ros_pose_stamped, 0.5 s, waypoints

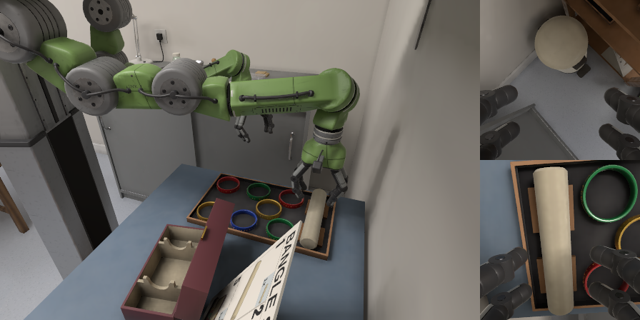R 684 -235 98, -1 0 -100, -93 37 1, 53, tips 18 -35 147, 18 34 147, -18 34 147, -18 -34 147. L 549 144 68, 29 -20 -94, -88 -44 -18, 74, tips 18 46 146, 18 -45 147, -18 -45 147, -18 45 147. Base. Camera 519 -787 536, -3 85 -53, 100 3 -1
right_pose: {position: {x: 0.6845, y: -0.2350, z: 0.0983}, orientation: {x: 0.562, y: -0.827, z: -0.005, w: 0.006}}
right_gripper: {position: 0.0534}
right_thumb: {thumb_x: 0.0184, thumb_y: -0.0352, thumb_z: 0.1469}
right_index: {index_x: 0.0184, index_y: 0.0342, index_z: 0.1470}
right_middle: {middle_x: -0.0184, middle_y: 0.0342, middle_z: 0.1470}
right_ring: {ring_x: -0.0184, ring_y: -0.0345, ring_z: 0.1470}
left_pose: {position: {x: 0.5493, y: 0.1440, z: 0.0681}, orientation: {x: 0.830, y: -0.528, z: 0.178, w: 0.005}}
left_gripper: {position: 0.0744}
left_thumb: {thumb_x: 0.0184, thumb_y: 0.0455, thumb_z: 0.1461}
left_index: {index_x: 0.0184, index_y: -0.0449, index_z: 0.1468}
left_middle: {middle_x: -0.0184, middle_y: -0.0449, middle_z: 0.1468}
left_ring: {ring_x: -0.0184, ring_y: 0.0450, ring_z: 0.1467}
base: {forward: 0.0000, left: 0.0000, turn_left: 0.000}

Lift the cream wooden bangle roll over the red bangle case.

right_pose: {position: {x: 0.6895, y: -0.2355, z: 0.0875}, orientation: {x: 0.579, y: -0.815, z: 0.000, w: 0.000}}
right_gripper: {position: 0.0537}
right_thumb: {thumb_x: 0.0184, thumb_y: -0.0349, thumb_z: 0.1469}
right_index: {index_x: 0.0184, index_y: 0.0347, index_z: 0.1471}
right_middle: {middle_x: -0.0184, middle_y: 0.0347, middle_z: 0.1471}
right_ring: {ring_x: -0.0184, ring_y: -0.0350, ring_z: 0.1471}
left_pose: {position: {x: 0.5564, y: 0.1457, z: 0.0654}, orientation: {x: 0.805, y: -0.565, z: 0.178, w: -0.022}}
left_gripper: {position: 0.0750}
left_index: {index_x: 0.0184, index_y: -0.0459, index_z: 0.1466}
left_middle: {middle_x: -0.0184, middle_y: -0.0459, middle_z: 0.1466}
left_ring: {ring_x: -0.0184, ring_y: 0.0457, ring_z: 0.1459}
base: {forward: 0.0001, left: 0.0001, turn_left: 0.000}
